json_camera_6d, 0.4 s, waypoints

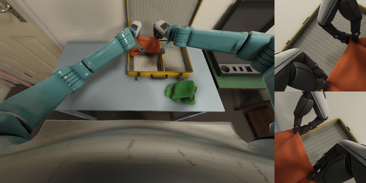R 120 -345 560, -1 -19 98, -55 -82 -16, 0, tips 19 35 125, 22 52 126, 4 48 126. L -4 -343 561, -1 -19 98, -32 93 17, 0, tips 15 -40 125, 21 -52 126, 4 -50 125. Base. Head 1 66. Camera 554, 0 -41 -91
{"right": {"position": [0.120, -0.345, 0.560], "rotation": [-0.836, 0.541, 0.097, -0.549, -0.820, -0.162], "gripper": 0.000, "thumb": [0.019, 0.035, 0.125], "index": [0.022, 0.052, 0.126], "middle": [0.004, 0.048, 0.126]}, "left": {"position": [-0.004, -0.343, 0.561], "rotation": [0.947, 0.315, 0.066, -0.322, 0.931, 0.173], "gripper": 0.000, "thumb": [0.015, -0.040, 0.125], "index": [0.021, -0.052, 0.126], "middle": [0.004, -0.050, 0.125]}, "base": [0.000, 0.000, 0.000], "head": [0.011, 1.151]}

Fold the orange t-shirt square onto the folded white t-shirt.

{"right": {"position": [0.120, -0.314, 0.568], "rotation": [-0.837, 0.537, 0.102, -0.547, -0.821, -0.166], "gripper": 0.000, "thumb": [0.017, 0.051, 0.120], "index": [0.020, 0.041, 0.121], "middle": [0.004, 0.042, 0.123]}, "left": {"position": [-0.004, -0.312, 0.569], "rotation": [0.946, 0.316, 0.069, -0.323, 0.930, 0.176], "gripper": 0.000, "thumb": [0.017, -0.055, 0.119], "index": [0.020, -0.040, 0.122], "middle": [0.005, -0.046, 0.123]}, "base": [0.000, 0.000, 0.000], "head": [0.011, 1.151]}
